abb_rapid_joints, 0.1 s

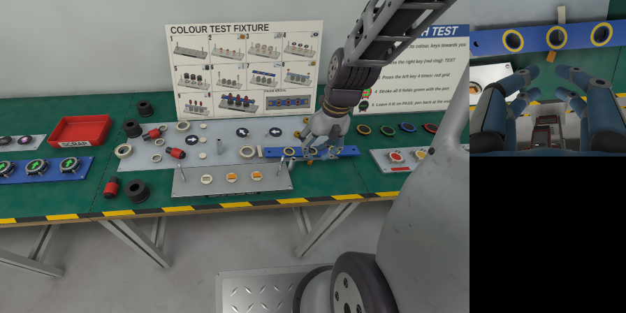R joints 11 20 132 -1 28 84, 679 -76 80, 0 -1 -100, -7 -100 1, 20, tips 18 -18 147, 18 18 146, -18 18 146, -18 -19 146. Torso joints 384. Base. Head -4 51. Camera 298 185 546, 63 -4 -78, -7 -100 0
MoveAbsJ [10.9,20.1,131.9,-0.8,28.1,84.0], vmax, fine, tool0;
g_MoveTo 20.3;
Set_thumb [18.4,-18.3,146.8];
Set_index [18.4,18.0,146.2];
Set_middle [-18.4,18.4,146.5];
Set_ring [-18.4,-18.6,146.1];
Set_torso [384.1];
Set_base [0.0,0.0,0.0];
Set_head [-3.8,50.8];

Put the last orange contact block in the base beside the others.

MoveAbsJ [11.9,22.3,132.0,-0.9,25.5,83.2], vmax, fine, tool0;
g_MoveTo 20.8;
Set_index [18.4,18.3,146.3];
Set_middle [-18.4,19.0,146.7];
Set_ring [-18.4,-19.2,146.5];
Set_base [0.0,0.1,0.0];
